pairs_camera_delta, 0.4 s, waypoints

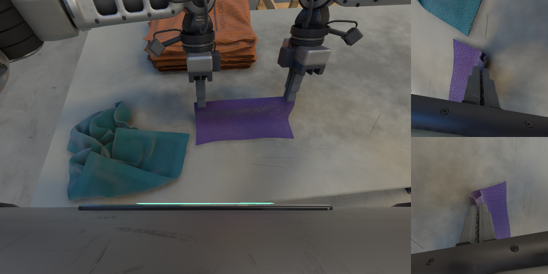R 214 -106 442, 4 76 65, 7 65 -76, 2. L -10 -89 434, 4 76 65, -7 -65 76, 2. Base. Head 0 63. Camera 1230, 0 -46 -89

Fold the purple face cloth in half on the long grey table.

R: position x=-2 y=-10 z=+28 rotation rx=-4.1 ry=+0.4 rz=-0.2 grip=-2 | L: position x=-3 y=-10 z=+28 rotation rx=-4.3 ry=+0.5 rz=-0.2 grip=-2 | base forward=+0 left=+0 turn_left=+0.0
